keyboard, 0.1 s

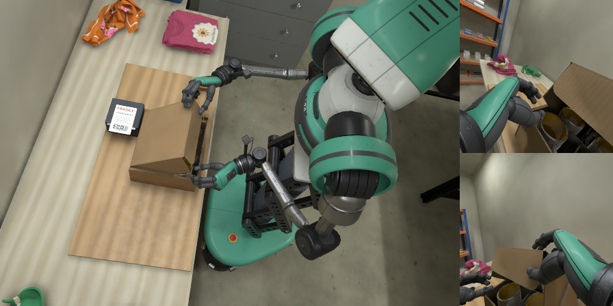R 73 989 645, -28 40 -87, -79 -61 -2, 42, tips 15 20 124, 24 77 126, 6 77 125, -10 40 66, -21 39 59. L 94 1089 453, -89 42 19, 31 24 92, 24, tips 15 -28 125, 23 -69 125, 6 -64 125, -10 -43 59, -22 -40 54. Base. Camera 1242, 17 88 44, 98 -19 0

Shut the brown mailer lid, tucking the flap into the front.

R> d2 f4 e1 j1 thumb 0 -1 1 L> a1 r1 s16 z8 index 0 1 0 ring 0 1 2 little 1 2 2
